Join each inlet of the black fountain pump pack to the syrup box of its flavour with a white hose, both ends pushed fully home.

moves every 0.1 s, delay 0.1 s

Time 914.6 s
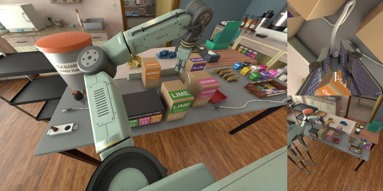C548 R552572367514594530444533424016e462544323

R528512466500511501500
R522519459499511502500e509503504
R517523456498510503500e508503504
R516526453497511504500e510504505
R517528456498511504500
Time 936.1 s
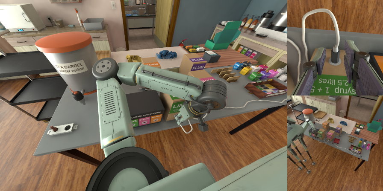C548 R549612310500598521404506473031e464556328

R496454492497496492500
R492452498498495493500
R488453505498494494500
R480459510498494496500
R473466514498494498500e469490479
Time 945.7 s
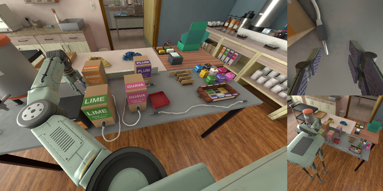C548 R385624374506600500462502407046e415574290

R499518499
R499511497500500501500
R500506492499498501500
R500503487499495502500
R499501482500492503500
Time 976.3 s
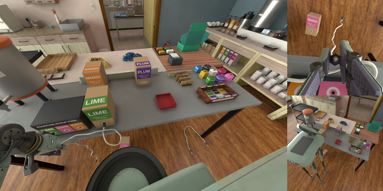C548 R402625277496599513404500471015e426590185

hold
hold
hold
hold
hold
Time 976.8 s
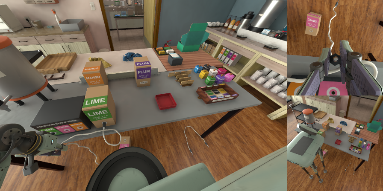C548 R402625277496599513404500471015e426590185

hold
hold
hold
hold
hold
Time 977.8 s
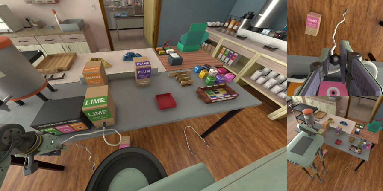C548 R402625277496599513404500471015e426590185

hold
hold
hold
hold
hold
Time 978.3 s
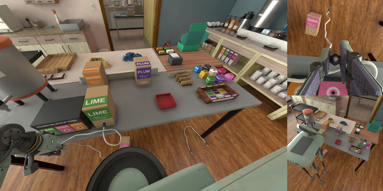C548 R402625277496599513404500471015e426590185

hold
hold
hold
hold
hold
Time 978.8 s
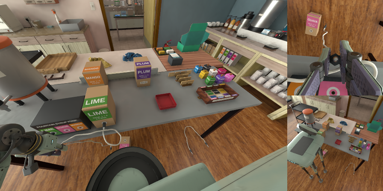C548 R402625277496599513404500471015e426590185

hold
hold
hold
hold
hold
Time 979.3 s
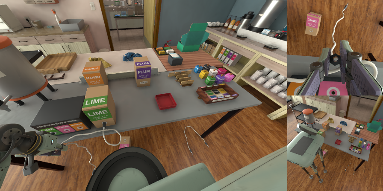C548 R402625277496599513404500471015e426590185

hold
hold
hold
hold
hold
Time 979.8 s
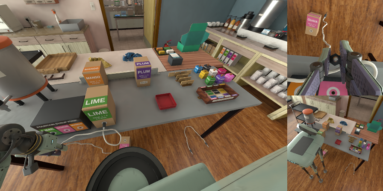C548 R402625277496599513404500471015e426590185

hold
hold
hold
hold
hold
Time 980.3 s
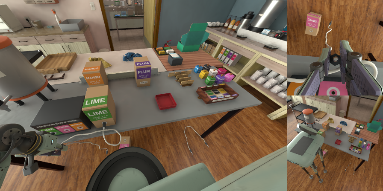C548 R402625277496599513404500471015e426590185

hold
hold
hold
hold
hold
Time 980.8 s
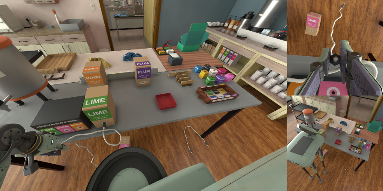C548 R402625277496599513404500471015e426590185

hold
hold
hold
hold
hold
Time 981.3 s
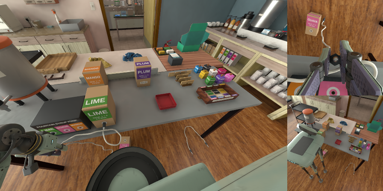C548 R402625277496599513404500471015e426590185

hold
hold
hold
hold
hold
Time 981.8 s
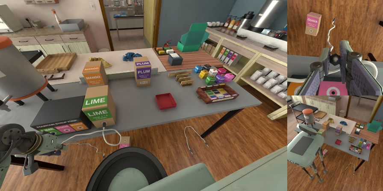C548 R402625277496599513404500471015e426590185

hold
hold
hold
hold
hold
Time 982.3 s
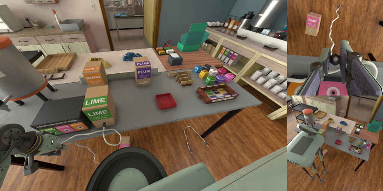C548 R402625277496599513404500471015e426590185

hold
hold
hold
hold
hold
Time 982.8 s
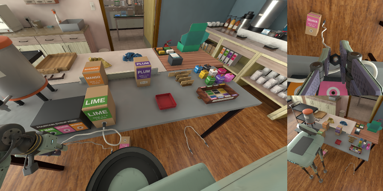C548 R402625277496599513404500471015e426590185

hold
hold
hold
hold
hold
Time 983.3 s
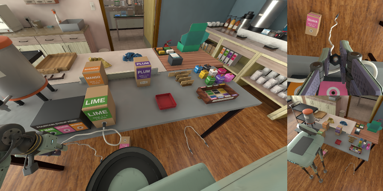C548 R402625277496599513404500471015e426590185

hold
hold
hold
hold
hold
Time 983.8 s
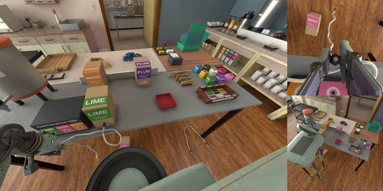C548 R402625277496599513404500471015e426590185

hold
hold
hold
hold
hold
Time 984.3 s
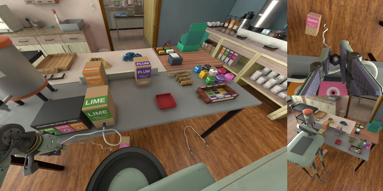C548 R402625277496599513404500471015e426590185

hold
hold
hold
hold
hold
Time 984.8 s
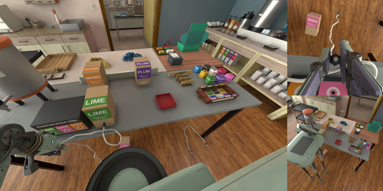C548 R402625277496599513404500471015e426590185

hold
hold
hold
hold
hold
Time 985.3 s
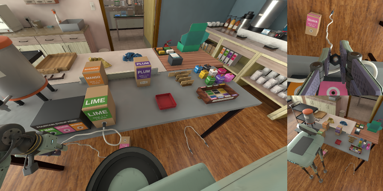C548 R402625277496599513404500471015e426590185

hold
hold
hold
hold
hold
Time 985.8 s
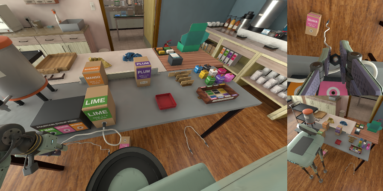C548 R402625277496599513404500471015e426590185

hold
hold
hold
hold
hold
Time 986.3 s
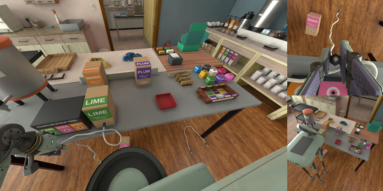C548 R402625277496599513404500471015e426590185

hold
hold
hold
hold
hold
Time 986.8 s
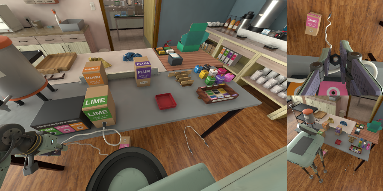C548 R402625277496599513404500471015e426590185

hold
hold
hold
hold
hold
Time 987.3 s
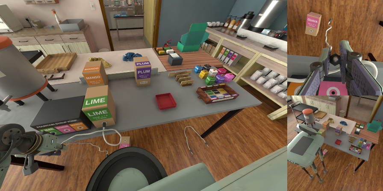C548 R402625277496599513404500471015e426590185

hold
hold
hold
hold
hold
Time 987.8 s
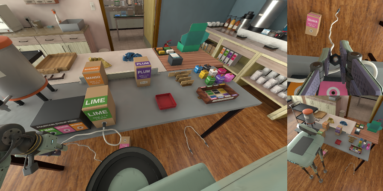C548 R402625277496599513404500471015e426590185

hold
hold
hold
hold
hold
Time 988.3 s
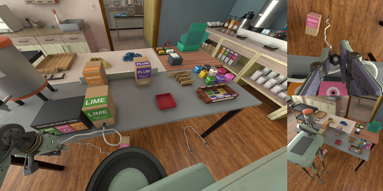C548 R402625277496599513404500471015e426590185

hold
hold
hold
hold
hold
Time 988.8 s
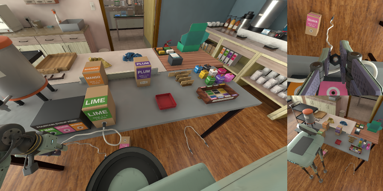C548 R402625277496599513404500471015e426590185

hold
hold
hold
hold
hold
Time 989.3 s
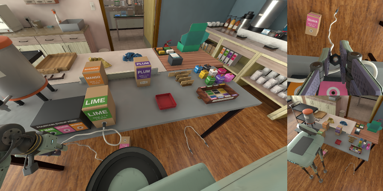C548 R402625277496599513404500471015e426590185

hold
hold
hold
hold
hold
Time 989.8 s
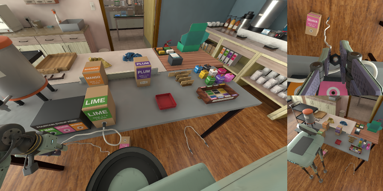C548 R402625277496599513404500471015e426590185

hold
hold
hold
hold
hold
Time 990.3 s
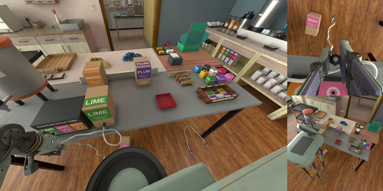C548 R402625277496599513404500471015e426590185

hold
hold
hold
hold
hold
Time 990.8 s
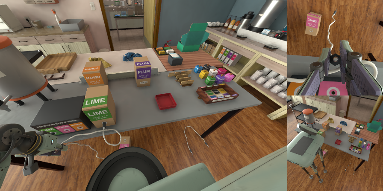C548 R402625277496599513404500471015e426590185

hold
hold
hold
hold
hold
